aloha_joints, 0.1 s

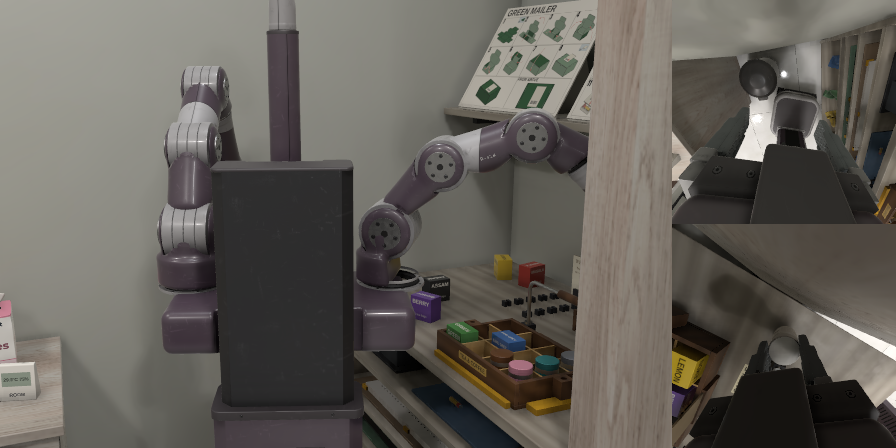R joints 107 38 20 79 -4 33 16, -96 -663 77, -8 -15 -99, -87 50 0, 41. L joints -4 20 17 105 0 38 4, 430 162 133, 0 0 -100, 0 -100 0, 94. Torso joints 721. Base. Camera -1270 -67 605, 97 -2 -22, -2 -100 -1
[-0.068, 0.347, 0.304, 1.833, 0.001, 0.658, 0.068, 1.00, 1.873, 0.663, 0.354, 1.379, -0.068, 0.579, 0.277, 0.44, 0.721, 0.000, 0.000, 0.000]

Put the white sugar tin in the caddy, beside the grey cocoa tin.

[-0.067, 0.347, 0.304, 1.833, 0.001, 0.658, 0.066, 1.00, 1.875, 0.572, 0.327, 1.418, -0.059, 0.659, 0.266, 0.41, 0.721, 0.000, 0.000, 0.000]
